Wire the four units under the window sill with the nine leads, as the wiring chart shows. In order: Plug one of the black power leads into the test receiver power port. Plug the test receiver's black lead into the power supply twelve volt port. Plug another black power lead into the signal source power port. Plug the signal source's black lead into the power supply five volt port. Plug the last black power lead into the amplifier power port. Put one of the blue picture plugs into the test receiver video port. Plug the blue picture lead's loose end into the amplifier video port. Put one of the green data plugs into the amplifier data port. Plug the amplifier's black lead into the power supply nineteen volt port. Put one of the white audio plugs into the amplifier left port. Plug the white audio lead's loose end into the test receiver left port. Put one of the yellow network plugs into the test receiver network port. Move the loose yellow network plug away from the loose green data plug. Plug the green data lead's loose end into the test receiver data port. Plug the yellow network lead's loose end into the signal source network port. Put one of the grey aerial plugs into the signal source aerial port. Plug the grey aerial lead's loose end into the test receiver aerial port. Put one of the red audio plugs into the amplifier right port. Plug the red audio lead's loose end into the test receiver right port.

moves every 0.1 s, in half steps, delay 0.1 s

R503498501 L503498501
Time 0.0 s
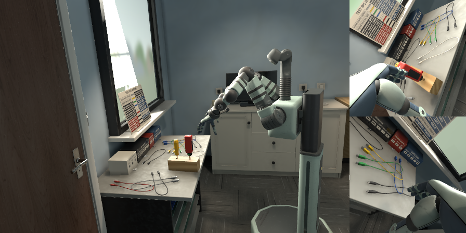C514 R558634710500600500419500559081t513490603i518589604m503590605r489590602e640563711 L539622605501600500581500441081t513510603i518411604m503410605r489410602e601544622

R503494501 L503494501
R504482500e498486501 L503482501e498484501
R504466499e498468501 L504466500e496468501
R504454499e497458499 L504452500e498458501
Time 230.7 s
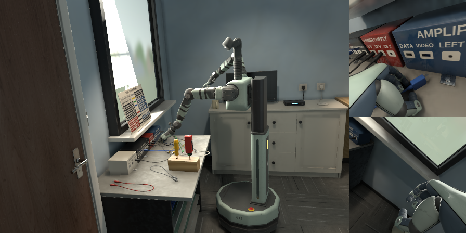C514 R566611877495598483405500531009t514524591i515555592m505536562r492534555e636526837 L458686755470587540579500561009t515476590i514445591m505463562r492466556e522586734

L502494499i500502500
L502494499t500497500i501505500
L501496497
Lt500496500i501505500
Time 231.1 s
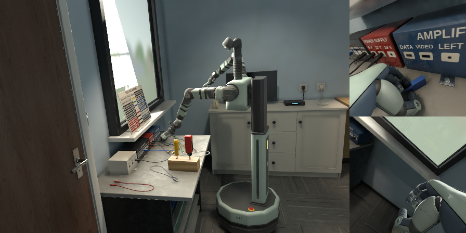C514 R567611877495598483405500531009t514524591i515555592m505536562r492534555e636526837 L458685755470587540580500561007t515475590i515448592m505463562r492466556e522585734

Li500505500
Li500505500
Lt499498500i500505500
Lt500497500i501505500
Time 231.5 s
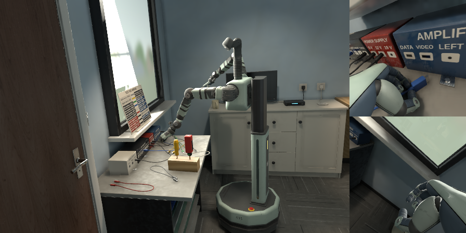C514 R566611877495598483405500531009t514524591i515555592m505536562r492534555e636526837 L458685755470587540580500561001t515472590i515453592m505463562r492466556e522585734

Lt500496500
Lt500500499i500501499
Lt500496498i500505497m500500499r500500498
Lt501495498i501506497m500500497
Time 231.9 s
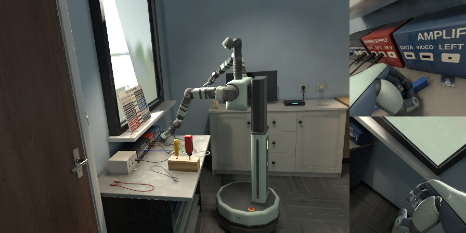C514 R567611877495598483405500531009t514524591i515555592m505536562r492534555e636526837 L458685755470587540579500561000t515471591i516455592m505463562r492466556e522585734

Li501505497r500500497
Lt501495498i501505497m500500497
Lt501494497i501506496m500500497r500500498
Lr500500498
Lm500500497r500500498
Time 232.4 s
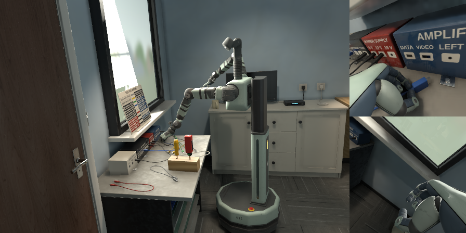C514 R566611877495598483405500531009t514524591i515555592m505536562r492534555e636526837 L458685755470587540579500561000t515470591i516456592m505463557r492466551e522585734

hold
Lm500500498r500500498
Lm500500498r500500498
hold
Lm500499498r500499498
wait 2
Li501505497
Lt500498498i500499498m500501504r500501503
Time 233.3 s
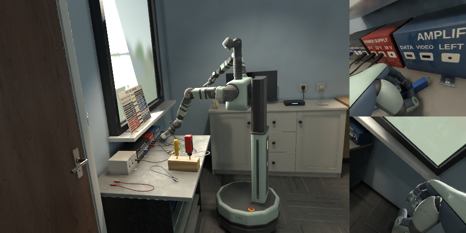C514 R567611877495598483405500531009t514524591i515555592m505536562r492534555e636526837 L458685755470587540579500561000t515470591i516456592m505462553r492465548e522585734

Lt500503499i499493499m500501508r500500506
Lt500505500i499491500m500501505r500500506
Lt500506501i499491501m500500503r500500505
Lt500503501i499496501m500500502
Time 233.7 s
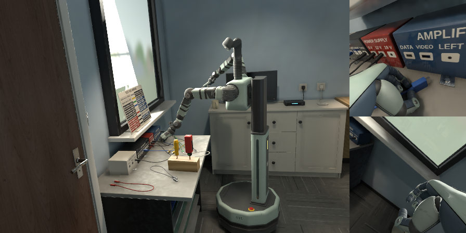C514 R566611877495598483405500531009t514524591i515555592m505536562r492534555e636526837 L458685755470587540580500561004t515473590i515449591m505463559r492466553e522585734

Li500499500
Lm500500503
L501500497
L501502497
hold
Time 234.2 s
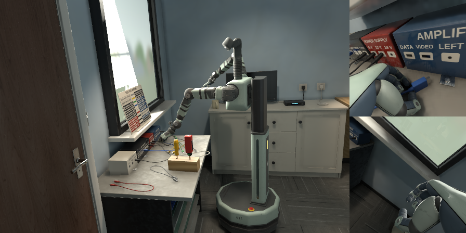C514 R566611877495598483405500531009t514524591i515555592m505536562r492534555e636526837 L458685755470587540579500561008t514475591i515446592m505464562r492466555e522585734

hold
Lt500499500i500502500
Lt500495500i500505500
hold
Li501505500
Li501505500
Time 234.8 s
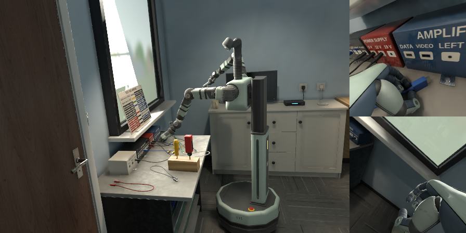C514 R566611877495598483405500531009t514524591i515555592m505536562r492534555e636526837 L458686755470587540580500561002t514471591i515450592m505464562r492466555e522585734

Lt500498500i501505500
Lt500497500i500505500
Lt500500499i500502499
Lt501496498i501505497m500500498r500500499
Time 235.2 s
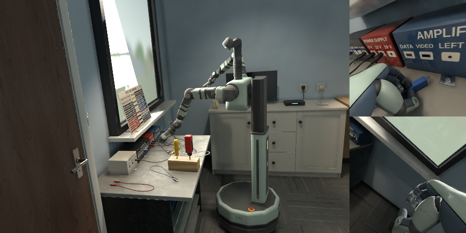C514 R566611877495598483405500531009t514524591i515555592m505536562r492534555e636526837 L458686755470587540579500561000t514470591i516454593m505464562r492466555e522585734

Lt501493496i502507495m500500497r500500497
Li501507496
Lm500500497
Lm500500497r500500498
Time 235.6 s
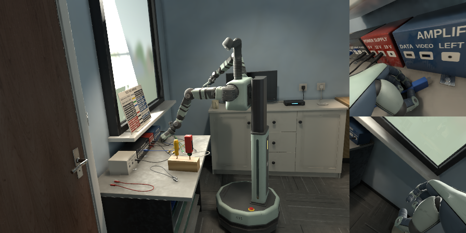C514 R566611877495598483405500531009t514524591i515555592m505536562r492534555e636526837 L458686755470587540579500561000t515470590i516455592m505463560r492466553e522585734

Lr500500498
Lm500500497r500500498
hold
Lm500500498r500500498
Lm500500498
hold
Lm500499498r500499498
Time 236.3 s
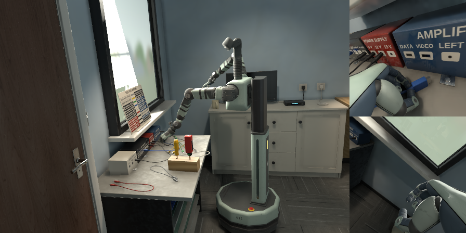C514 R566611877495598483405500531009t514524591i515555592m505536562r492534555e636526837 L458686755470587540580500561000t515470590i516455592m506463553r492465548e522585734

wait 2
L501490497r500499499
L503480497
L507470497
L511462496
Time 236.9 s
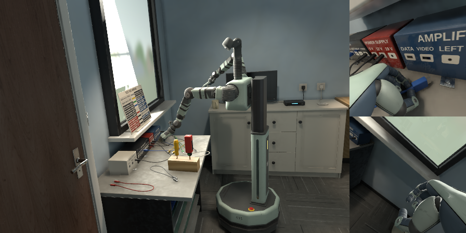C514 R566611877495598483405500531009t514524591i515555592m505536562r492534555e636526837 L458683755470587540580500561000t515470590i516455592m506462553r492464547e522581733

L513458495
L513458495
L509476496
hold
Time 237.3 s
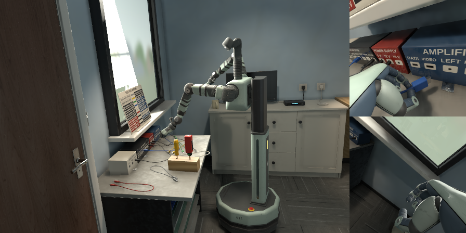C514 R567611877495598483405500531009t514524591i515555592m505536562r492534555e636526837 L461674755470587540580500561000t515470590i516455592m506462553r492464547e523573733

L501498497
hold
L506498498500498500500
L523498493503494492500
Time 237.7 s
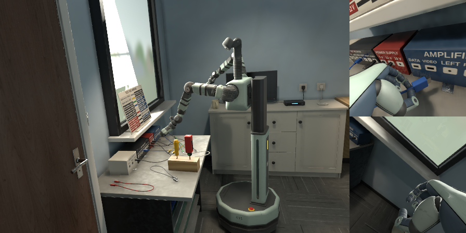C514 R566611877495598483405500531009t514524591i515555592m505536562r492534555e636526837 L461674754470587540579500561000t515470590i516455592m506462553r492464547e523573733

L541498490510488481500
L542498492521478466500
L532496494529470454500
L520498496535468452500
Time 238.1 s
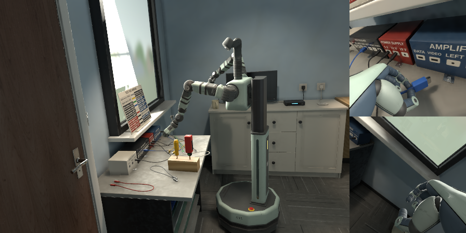C514 R567611877495598483405500531009t514524591i515555592m505536562r492534555e636526837 L468674754479587544572483568000t515470590i516455592m506462553r492464547e522568728

L511500500539468452500
L501500504543470457500
L500502504547468462500
L497504503549468467500
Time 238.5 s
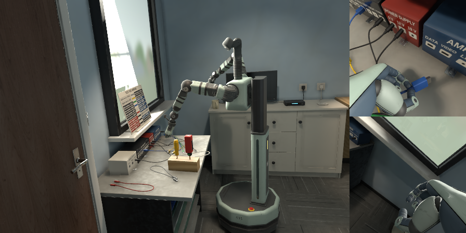C514 R566611877495598483405500531009t514524591i515555592m505536562r492534555e636526837 L471673755495576565541442571000t515470590i516455592m506462553r492464547e517567712

L493506505553468470500
L490506508557468475500
L488506509557468481500
L486506512559468487500
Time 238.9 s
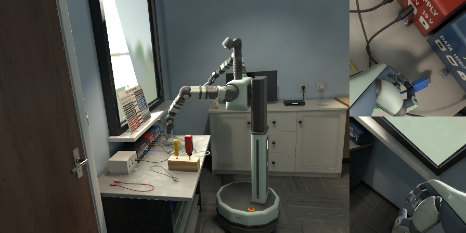C514 R566611877495598483405500531009t514524591i515555592m505536562r492534555e636526837 L469673758491546588508412547000t515470590i516455592m506462553r492464547e514577695

L482506514555470493500
L479508513542476498500
L479508513528486500500
L487506510513494499500
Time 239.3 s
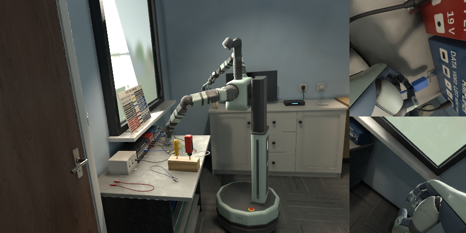C514 R566610877495598483405500531009t514524591i515555592m505536562r492534555e636526837 L464674761472511595495401510000t515470590i516455592m506462553r492464547e515592685

L497502503504498500500
hold
hold
hold
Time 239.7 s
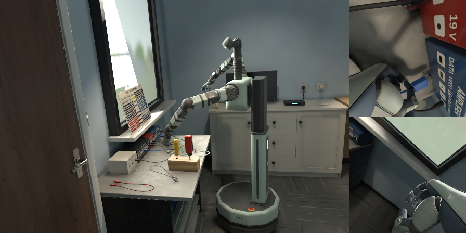C514 R566611877495598483405500531009t514524591i515555592m505536562r492534555e636526837 L462674762470505595495400503000t515470590i516455592m506462553r492464547e515596685

L502498499
L503498501
hold
L503498501
hold
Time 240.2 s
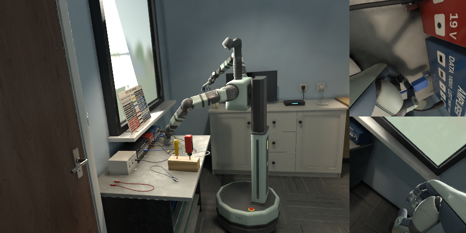C514 R566611877495598483405500531009t514524591i515555592m505536562r492534555e636526837 L462674762470505595495400504000t515470590i516455592m506462553r492464547e515596685

hold
hold
L493496499502504499500
L482494499504508499500
L480496499501508497500
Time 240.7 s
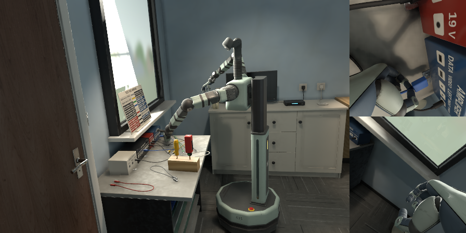C514 R566611877495598483405500531009t514524591i515555592m505536562r492534555e636526837 L462674763471505596495400503000t515470590i516455592m506462553r492464547e515596686

L486496501
L492496501
hold
hold
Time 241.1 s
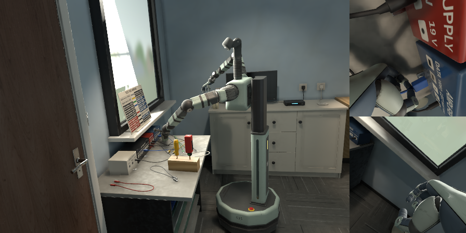C514 R566611877495598483405500531009t514524591i515555592m505536562r492534555e636526837 L458674763474505597493400503000t515470590i516455592m506462553r492464547e515598688

hold
L500498500
L498498501503500501500
L496500500
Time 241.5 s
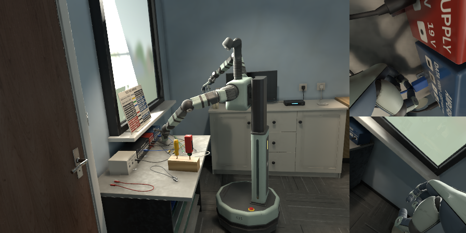C514 R566611877495598483405500531009t514524591i515555592m505536562r492534555e636526837 L458674763474504597494400503000t515470590i516455592m506462553r492464547e515598688

L496500500
L496496501
L496496501
L496498500
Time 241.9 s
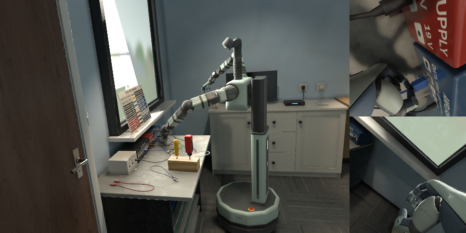C514 R566611877495598483405500531009t514524591i515555592m505536562r492534555e636526837 L456674763474503597494400502000t514469590i516455592m506462553r492464547e515600689

hold
L497498499
hold
hold
L497496499500498500500t502491496i502509495
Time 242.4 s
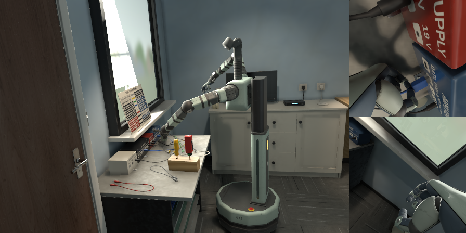C514 R566611877495598483405500531009t514524591i515555592m505536562r492534555e636526837 L456674763474503597494400502000t514469590i516455592m506462553r492464547e515600690

L497496499500494500500t502490495
L497496497500490500500i502510494
L497496497498490501500
L493496499498492501500
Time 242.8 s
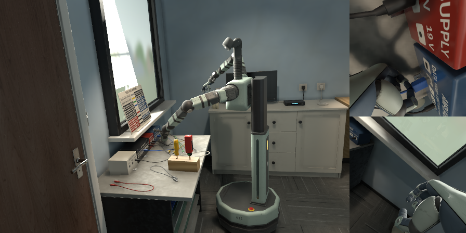C514 R567611877495598483405500531009t514524591i515555592m505536562r492534555e636526837 L456674763469504595493400502000t514469590i516456592m506462553r492464547e515599689

L489496500
L485494500500498500500
L482492499
L480492497
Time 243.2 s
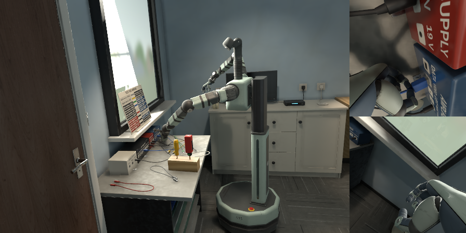C514 R567610877495598483405500531009t514524591i515555592m505536562r492534555e636526837 L455674764468505595492400503000t514469590i516456591m506462553r492464547e515599690

L476490499
L474490500
L476488499
L474486500
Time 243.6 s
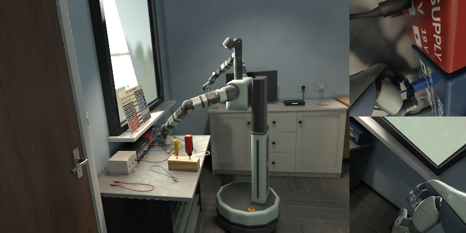C514 R567610877494598483405500531009t514524591i515555592m505536562r492534555e636526838 L454674764468505595491400503000t514469590i516455591m506462553r492464547e515600691

hold
hold
L484492498
L493494499t502491496i502510495
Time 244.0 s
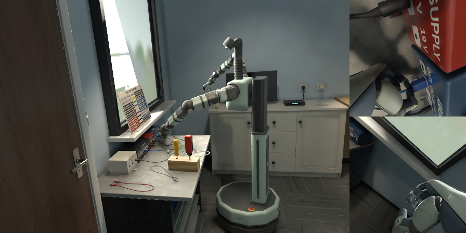C514 R567610877494598483405500531009t514524591i515555592m505536562r492534555e636526838 L454674764468506595491400503000t514469590i516455591m506462553r492464547e515600691

L495494498t502496497i501505497m500500502r500500502
L495494498t501504500i499495499m500500505r500502505
Lt501509501i499488500m500502507r500503506
Lt500511502i498487501m500501507r500502506
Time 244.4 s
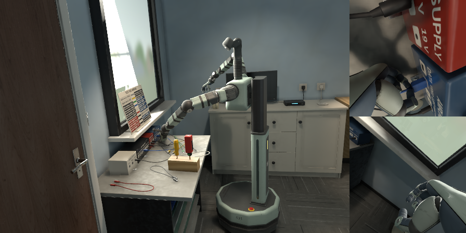C514 R566611877495598483405500531009t514524591i515555592m505536562r492534555e636526838 L454674764468505594492400502000t514470589i516453590m506463556r492465550e515599690

Lt501510502r500500506
Lt500504500m500499503r500499505
Li500499500r500499504
Lt500499500
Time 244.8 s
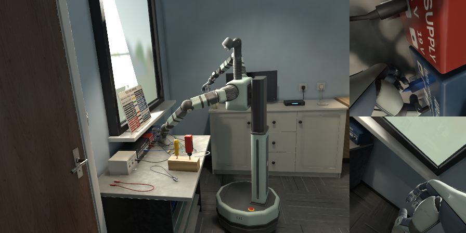C514 R566611877495598483405500531009t514524591i515555592m505536562r492534555e636526837 L453673764467505594493400502015t514480591i514441592m506463562r492466557e515599690

Lt500499500i500501500r499500501
L503498497
L504498483r499500500
L506494467r500500499
L509482464494500502500r500500498
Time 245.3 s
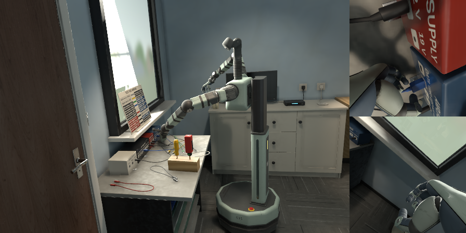C514 R566611877495598483405500531009t514524591i515555592m505536562r492534555e636526837 L453673762467505594493400502014t514479591i514442592m506463562r491466558e515599689

L514468466486500503500r501500498
L523448476476500505500
L533434485466498507500
L552432490458498508500
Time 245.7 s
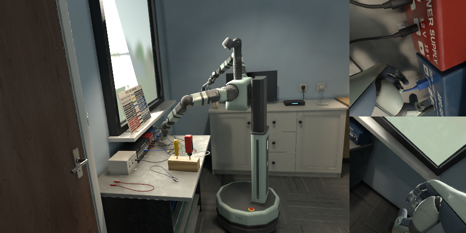C514 R566610877495598483405500531009t514524591i515555592m505536562r492534555e636526837 L456666755467513593495401513013t514479591i514442592m506463562r492466556e515587682

L567438490452500509500
L561448491456500509500
L546462492468498506500e511434532
L526480496482498503500
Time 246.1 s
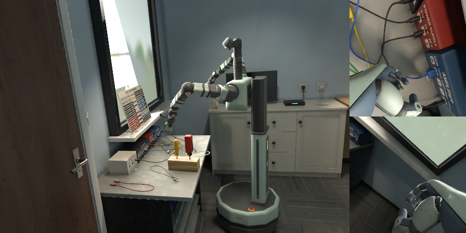C514 R567611877495598483405500531009t514524591i515555592m505536562r492534555e636526837 L470653752464542583503411546013t514479591i514442592m506463562r492466556e518562684

L508494499
hold
hold
L482480503490520497500
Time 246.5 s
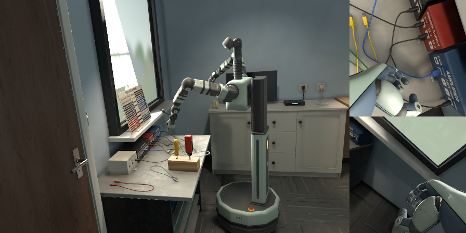C514 R566611877495598483405500531009t514524591i515555592m505536562r492534555e636526837 L472652752463546581503414551013t514479591i514442592m506463562r492466556e518560685

L464460506481542497500
L463448500475554497500
L471444488471562499500
L482444477471566503500
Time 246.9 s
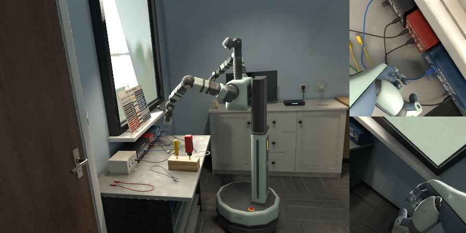C514 R566611877495598483405500531009t514524591i515555592m505536562r492534555e636526837 L466644752491559580520422559013t514479591i514442592m506463562r492466556e520554693

L490446470471566507500
L498448464472566511500
L504450462473566513500
L507452458475566519500
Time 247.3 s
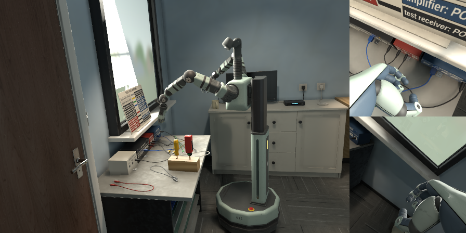C514 R566611877495598483405500531009t514524591i515555592m505536562r492534555e636526837 L464635746520573565550435558013t514479591i514442592m506463562r492466556e523547698

L513452456478566522500
L518454454481566523500
L519456451484566526500
L520458449490566528500
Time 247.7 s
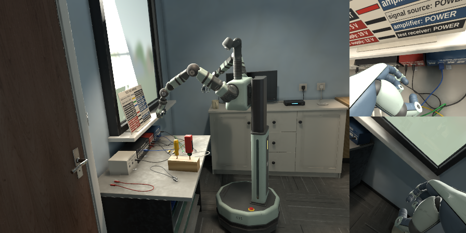C514 R566611877495598483405500531009t514524591i515555592m505536562r492534555e636526837 L468624734533588534586457528013t514479591i514442592m506463562r492466556e533534697

L524458447492566529500
L526462447496564527500
L527462444500566528500
L529464443505566528500
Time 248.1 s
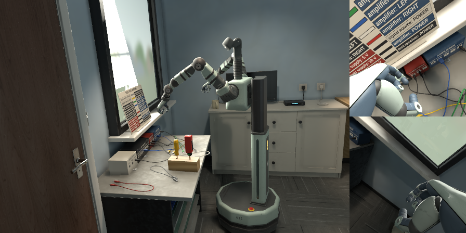C514 R566611877495598483405500531009t514524591i515555592m505536562r492534555e636526837 L471616724526595517596476489013t514479591i514442592m506463562r492466556e541527689

L529470443507564527500
L527480448509554522500
L522488457508538514500
L512496476503520507500
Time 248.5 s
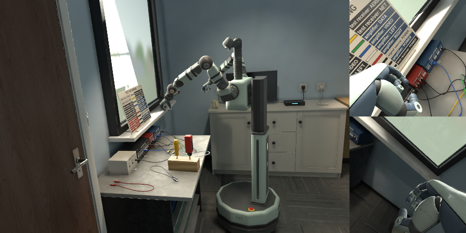C514 R567610877495598483405500531009t514524591i515555592m505536562r492534555e636526838 L477610712512598513584497446013t514479591i514442592m506463562r492466556e550526671

L506498493501506502500
hold
hold
B500501501
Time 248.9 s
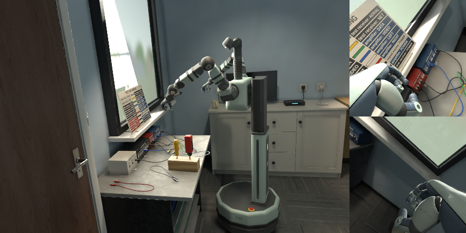C514 R566611877495598483405500531009t514524591i515555592m505536562r492534555e636526838 L478609709511599513579500438013t514479591i514442592m506463562r492466556e551527668

B499508508
B497521520
B495535534
B494546544
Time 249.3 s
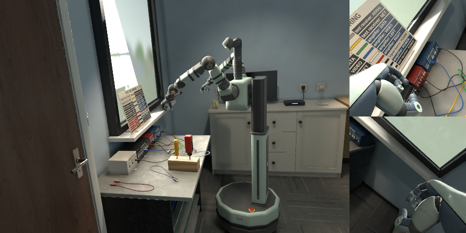C514 R562611873495598482404500528009t514524591i515555592m505536562r492534555e632526834 L478608702510599513581500441013t514479591i514442592m506463562r492466556e552527661

B493552551
B493552551
B493547546
B494539538
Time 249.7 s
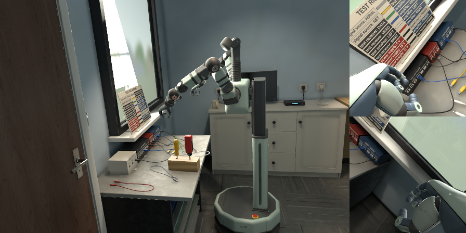C514 R532610834498599483401500512009t514524591i515555592m505536562r492534555e606526807 L477610652508598516589500455013t514479591i514442592m506463562r492466556e559527623

B496526526
B499512512
B501508509
B503518518
